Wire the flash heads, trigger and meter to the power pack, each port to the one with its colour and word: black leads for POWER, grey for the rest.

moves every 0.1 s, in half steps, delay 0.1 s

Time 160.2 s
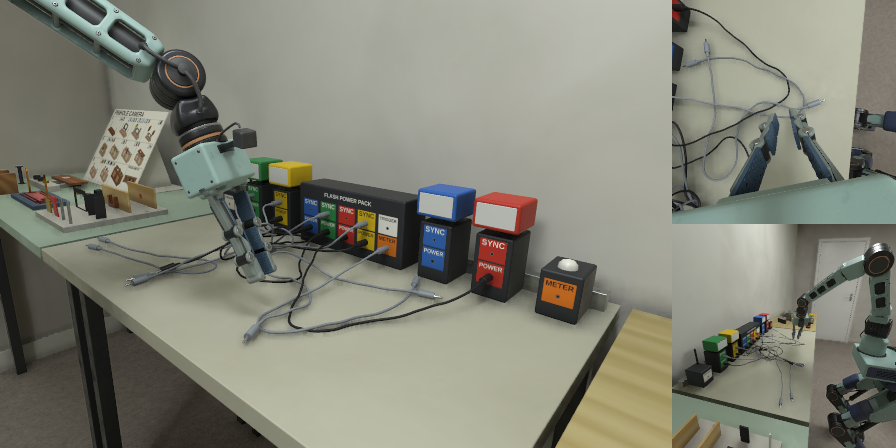C515 R474556400539591483459500409022e375448382

R501502472499572501500
R504502471500572500500
R501500472500572500500
R501500472500572500500
R503502473500572500500
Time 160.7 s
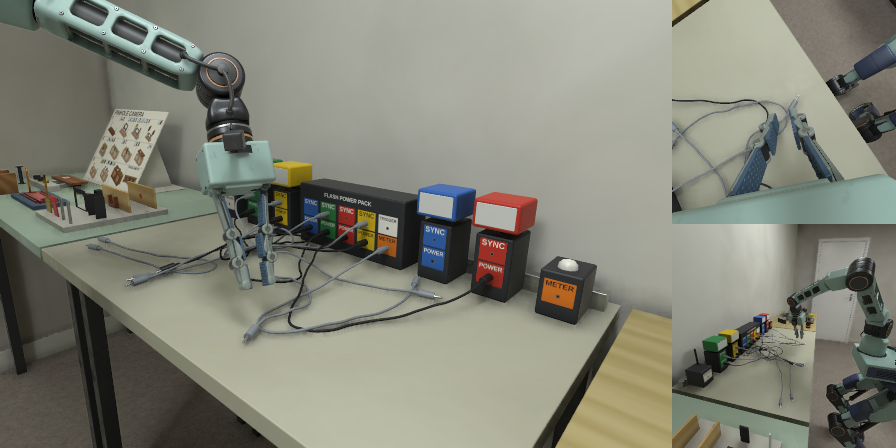C515 R474556392519591463411500454022e379461398

R502504474500570500500
R500508479500564500500
R501510484500556500500
R501508490499542501500
R500506494500528500500
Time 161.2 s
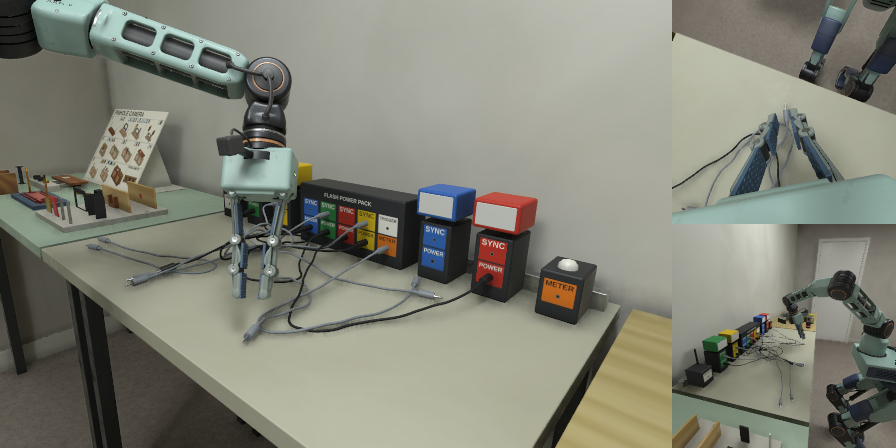C515 R475557386495591458401500512022e392471406

R499504499500514500500
hold
hold
hold
R500508494500500500500
R499516489500502500500e500508506
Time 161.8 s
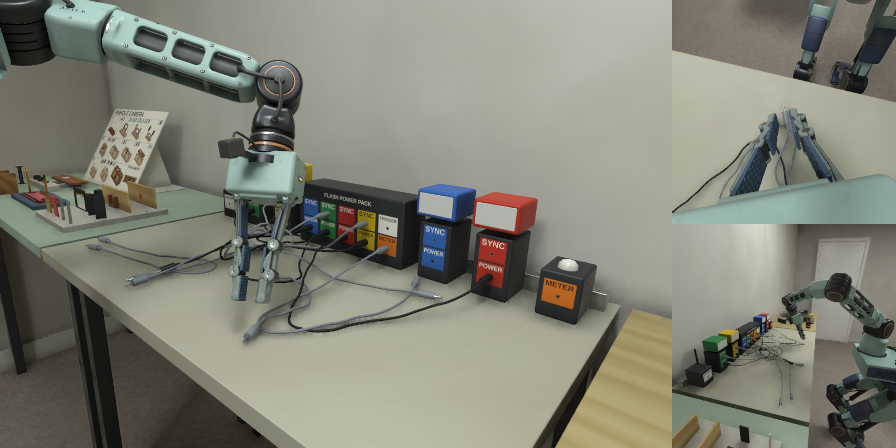C515 R474558386491590458402500521022e395474406

R498528487500504500500e503514508
R498536490e505514507
R500538494e505516507
R501532499e503516508
R502524507
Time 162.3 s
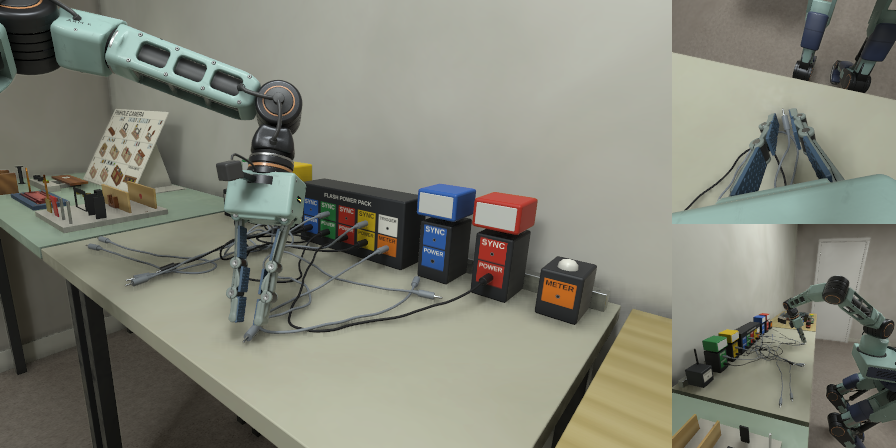C515 R474566384490590458403500523022e397477408

R503514511
R503506511
R500502508
hold
R500500503
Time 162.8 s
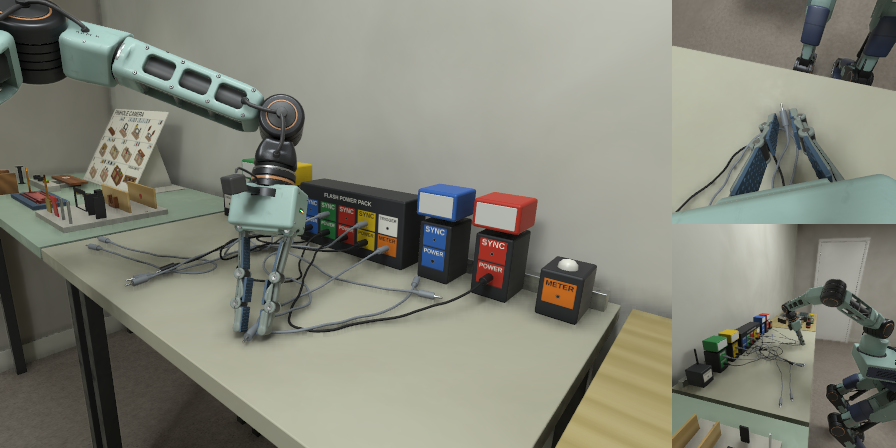C515 R475569386490590458403500523022e397479409

hold
hold
R500500500500500500478
hold
hold
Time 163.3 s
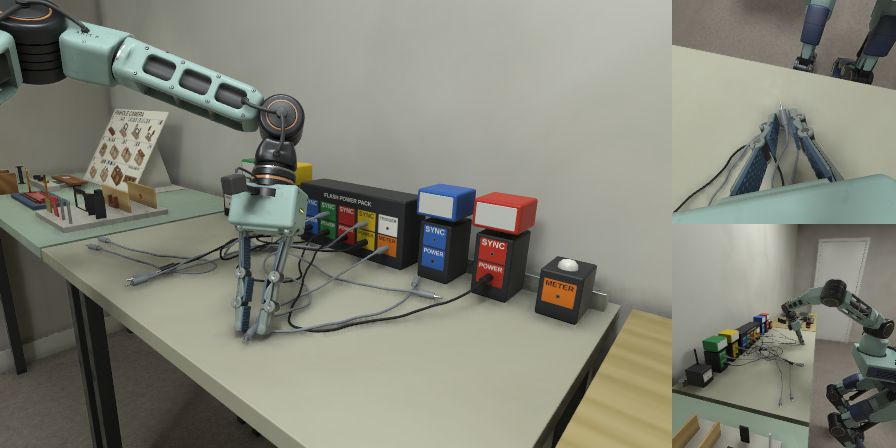C515 R475569386490590458403500523016e397480409

hold
hold
hold
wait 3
R500494500
R500484500500498500500
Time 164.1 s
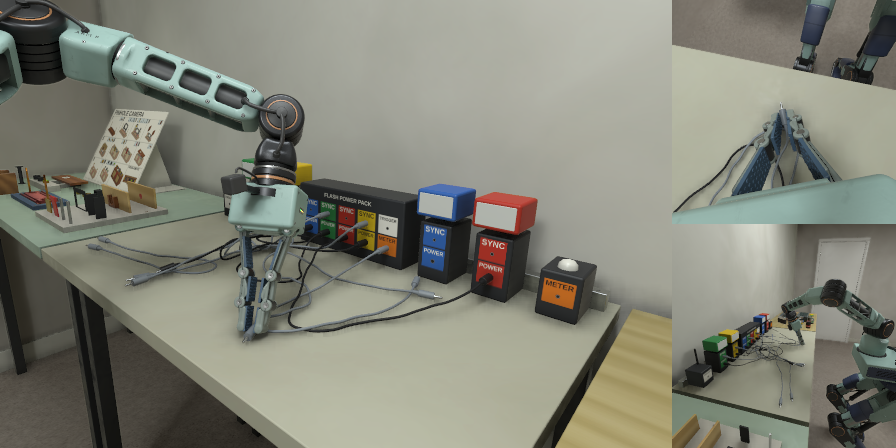C515 R475569386490590458403500523011e397480409

R502468504500488500500
R503458508500478500500
R505450518500462500500
R509450529500448500500
R513458542499440499500
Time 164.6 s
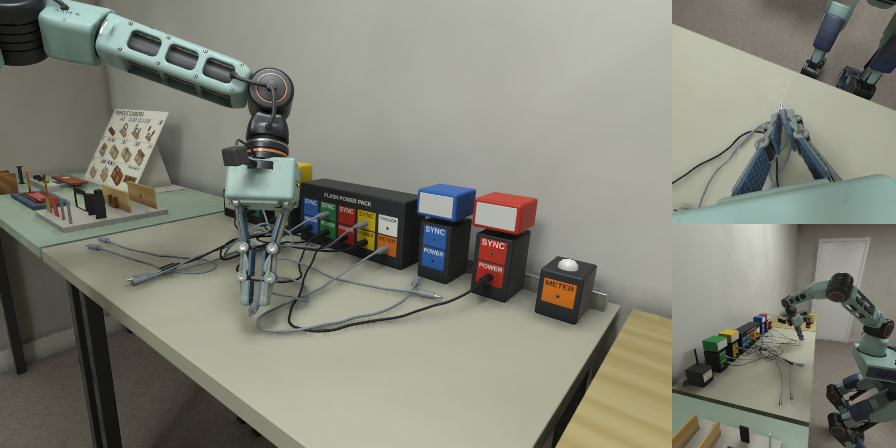C515 R476559389500591458400500501011e393474407

R517468553499436499500
R521480563500434500500
R523486570500432500500e477482487
R523490572500432500500
R522490571500434500500
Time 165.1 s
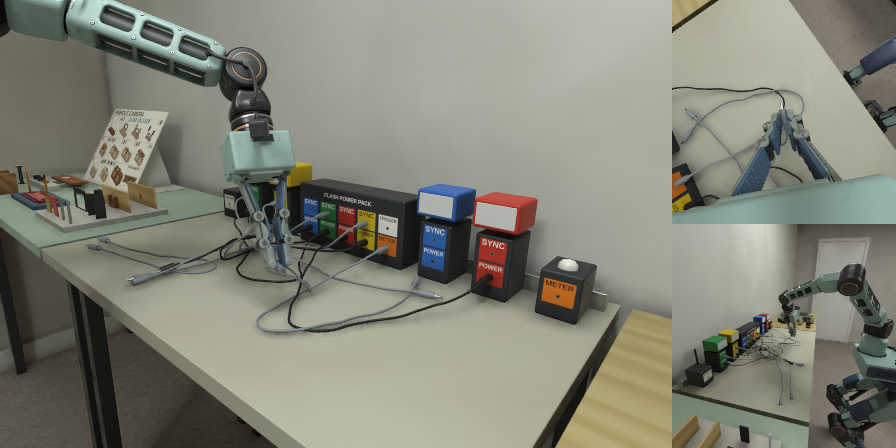C515 R481552405524590464418500443011e384466402

R522490571500434500500
R523490572501432499500
R522490571503434500500
R522488571503434500500
R523488572500432500500
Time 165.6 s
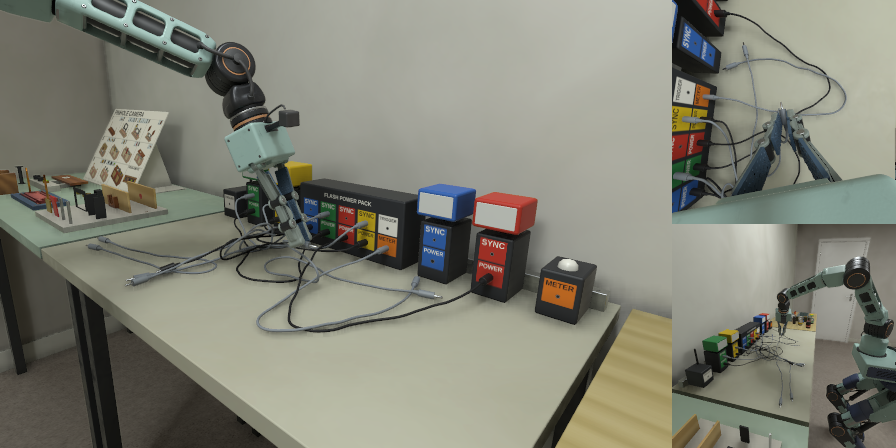C515 R487550424540590485467499406011e384460397

R523490570500432500500
R523490572503432500500
R520488570503434500500
R522488571501432499500
R522492568500432500500
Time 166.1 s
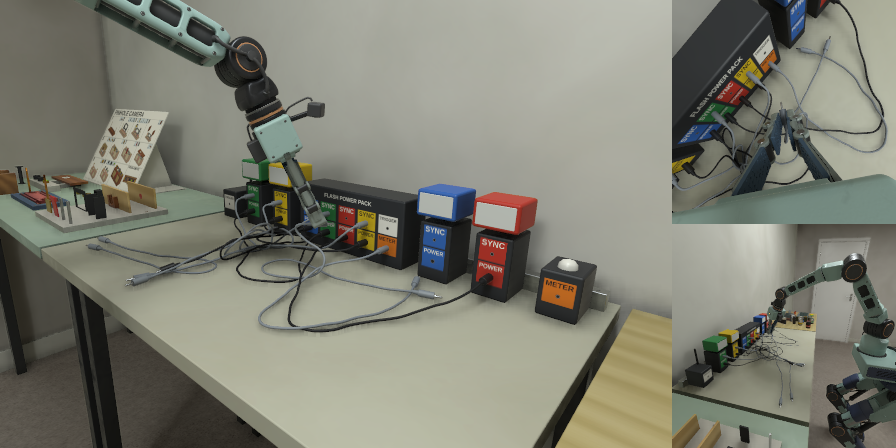C515 R493547444542590512528499404011e395454389

R520502561501436501500
R518512554501442501500
R518522540503456500500
R514526529503470500500
R511520518500484500500
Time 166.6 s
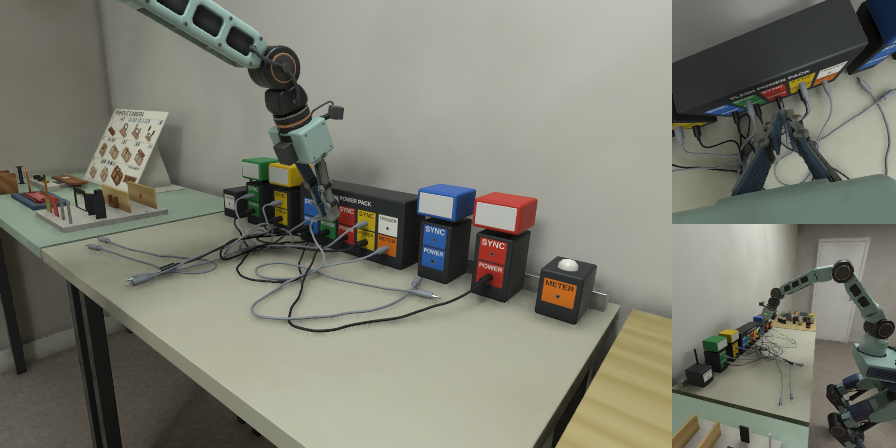C515 R499549458531590530571499430011e411455385

R508512510500492500500
hold
hold
hold
hold
R503502506
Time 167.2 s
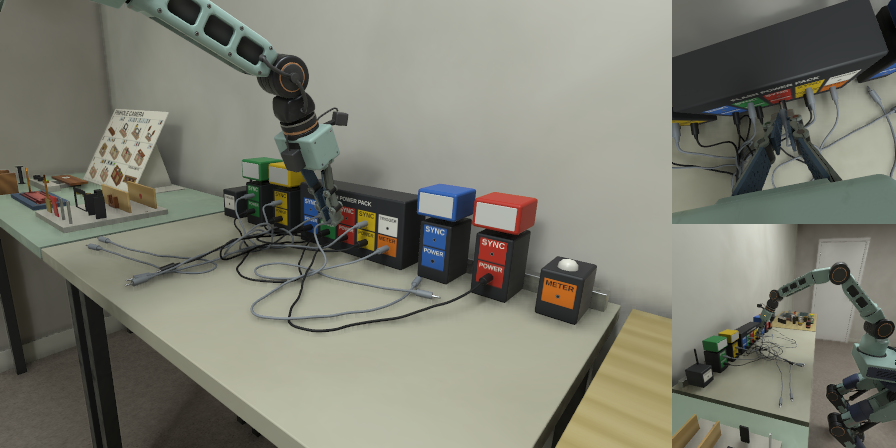C515 R500551460529590532575499434011e415457385

R505502510
R508502512
R509500511
R511500512
R511498512e502516515
